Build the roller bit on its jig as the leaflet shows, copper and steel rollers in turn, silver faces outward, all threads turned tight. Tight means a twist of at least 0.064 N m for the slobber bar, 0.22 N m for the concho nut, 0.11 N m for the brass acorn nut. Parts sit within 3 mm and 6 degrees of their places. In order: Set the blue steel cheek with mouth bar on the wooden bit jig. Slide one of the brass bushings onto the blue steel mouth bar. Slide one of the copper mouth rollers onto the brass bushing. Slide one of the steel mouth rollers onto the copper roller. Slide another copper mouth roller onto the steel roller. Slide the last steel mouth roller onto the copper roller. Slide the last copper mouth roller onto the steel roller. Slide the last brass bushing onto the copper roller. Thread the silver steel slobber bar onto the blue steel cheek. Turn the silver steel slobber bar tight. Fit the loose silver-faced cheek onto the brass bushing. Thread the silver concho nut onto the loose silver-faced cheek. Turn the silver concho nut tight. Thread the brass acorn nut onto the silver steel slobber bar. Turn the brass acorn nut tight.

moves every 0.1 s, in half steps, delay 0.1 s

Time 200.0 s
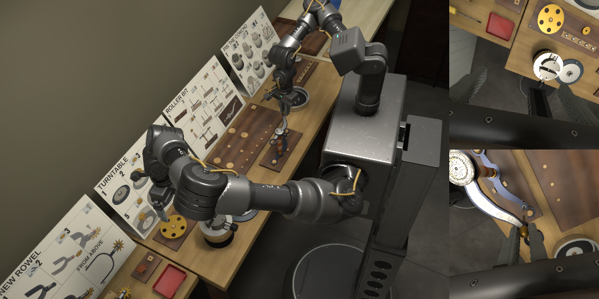C548 R532811569500600500439500579015e568712608 L432759426500600500535500594110e469676377

R500500500500624500500
R500500500500624500500e501498501
R501500499500622500500
R501500499500624500500e501498501
R501500499500622500500
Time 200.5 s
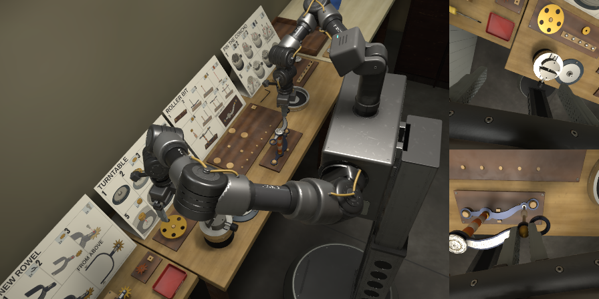C548 R532811569500600500537500593015e568713608 L432759426500600500535500594110e469676378

R500500500499624499500e501500501
R500500500497624500500
R501500499500624500500e503500503
R501500499500622500500
R500500500500622500500e500498500
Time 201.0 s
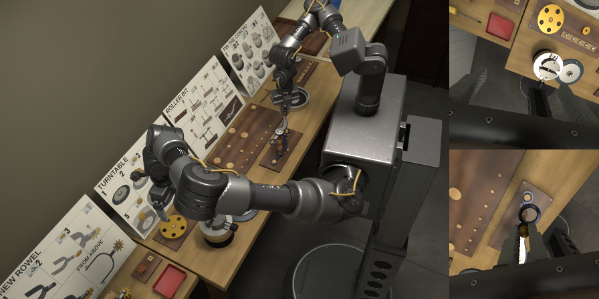C548 R532811569500600500599500514015e569714608 L433759426500600500535500594110e469676378

R500500500500622500500
R500500500500624500500e496496499
R500500500500624500500
R499500499500624500500
R500500500499624501500
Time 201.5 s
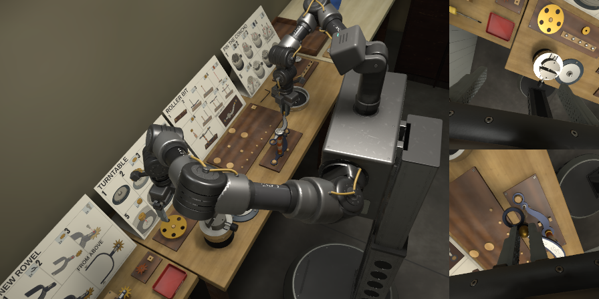C548 R532811569500600500562500421015e568713608 L433759426500600500535500594110e469676377

R500500500499622501500e501498499
R500500500500614500500
R500500500499576499500
hold
R500498500500506500500
